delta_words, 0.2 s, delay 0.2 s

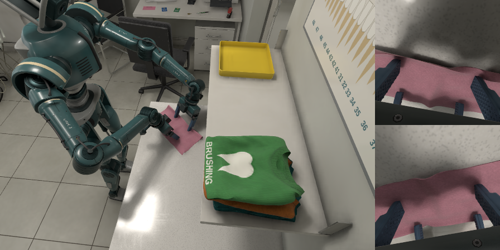R -86 886 666, 35 89 28, -63 0 78, 100. L -24 886 720, -32 91 -25, 63 0 -78, 100. Base. Camera 1813, 0 78 62, 100 0 0

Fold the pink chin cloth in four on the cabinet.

R down 3 tipaway 0 close 5 L down 2 away 1 tipaway 1 close 5 B500500500
